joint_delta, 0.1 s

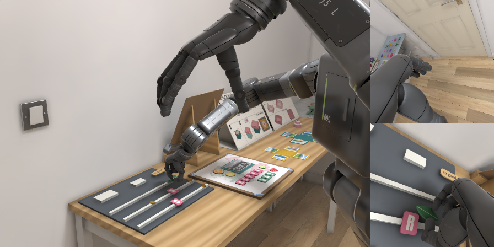R joints 57 60 -86 96 32 -75 109, 458 -411 50, 0 1 -100, 56 -83 0, 7, tips 18 31 106, 18 62 109, 6 45 63, -10 42 56, -22 41 51. L joints 94 59 -49 112 79 -107 46, 419 284 494, 0 0 -100, -100 0 0, 96, tips 15 12 123, 21 -106 124, 4 -106 125, -13 -107 122, -28 -104 102. Torso joints 385. Base. Camera 473 798 609, -4 -96 -27, -100 5 0

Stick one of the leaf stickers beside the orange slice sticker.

R466574505551496497546493t500503498i501493497m500500500r500500500l500500500 B500500500
